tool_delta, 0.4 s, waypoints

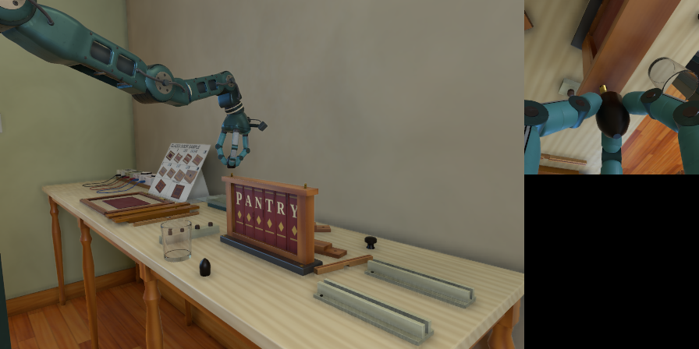R -99 102 1135, -15 98 -13, -76 -20 -61, 22, tips 0 -18 151, 17 10 151, -17 10 151. Base. Camera 364, 0 13 99, 100 2 0

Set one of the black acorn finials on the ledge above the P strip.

R498497503501500501485t500511494i486492492m515492492 B500500500
